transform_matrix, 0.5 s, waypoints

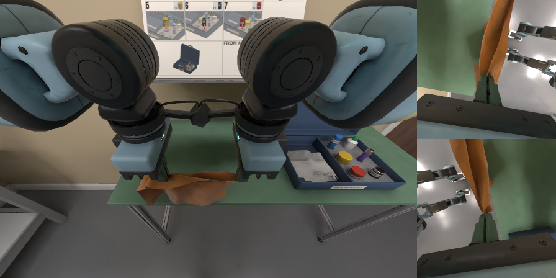R 373 -70 206, -1 0 -100, 100 0 -1, 2. L 373 95 204, -1 0 -100, -100 0 1, 2. Base. Head 0 44. Camera 218 0 457, 72 0 -69, 0 -100 0
right matrix: 0.000 1.000 -0.010 0.373 1.000 0.000 0.002 -0.070 0.002 -0.010 -1.000 0.206; gripper: 0.002
left matrix: -0.003 -1.000 -0.010 0.373 -1.000 0.003 0.004 0.095 -0.004 0.010 -1.000 0.204; gripper: 0.002
base: 0.000 0.000 0.000
head: 0.002 0.768

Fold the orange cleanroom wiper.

right matrix: 0.003 1.000 -0.012 0.384 1.000 -0.003 0.007 -0.108 0.007 -0.012 -1.000 0.112; gripper: 0.003
left matrix: -0.002 -1.000 -0.008 0.384 -1.000 0.002 -0.003 0.058 0.003 0.008 -1.000 0.110; gripper: 0.003
